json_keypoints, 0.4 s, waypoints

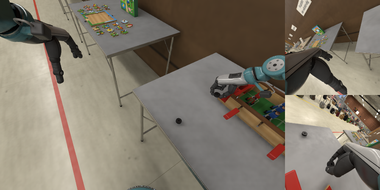R 567 -310 95, 1 0 -100, 50 86 0, 9, tips 15 30 124, 16 64 125, 6 44 65. L 448 245 319, -3 0 -100, -100 0 3, 96, tips 15 12 123, 21 -106 124, 4 -106 125. Base. Camera 161 6 556, 63 5 -77, 8 -100 0
{"right": {"points": [565.9, -310.7, 215.0, 559.2, -323.1, 94.9, 573.9, -297.9, 95.1], "thumb": [15.2, 29.7, 123.7], "index": [16.0, 64.1, 125.3], "middle": [6.3, 43.5, 65.0]}, "left": {"points": [450.6, 244.6, 438.9, 389.6, 244.5, 320.4, 505.6, 244.5, 317.5], "thumb": [15.2, 12.0, 123.1], "index": [21.2, -105.7, 124.2], "middle": [4.1, -106.2, 125.3]}, "base": [0.0, 0.0, 0.000]}

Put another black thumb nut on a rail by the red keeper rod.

{"right": {"points": [566.5, -397.6, 238.3, 562.0, -406.9, 118.3, 571.7, -389.3, 118.3], "thumb": [17.2, 44.7, 119.7], "index": [17.4, 48.9, 120.6], "middle": [6.3, 44.6, 63.2]}, "left": {"points": [450.6, 244.5, 438.7, 389.6, 244.5, 320.2, 505.6, 244.5, 317.2]}, "base": [-0.1, -0.1, 0.000]}
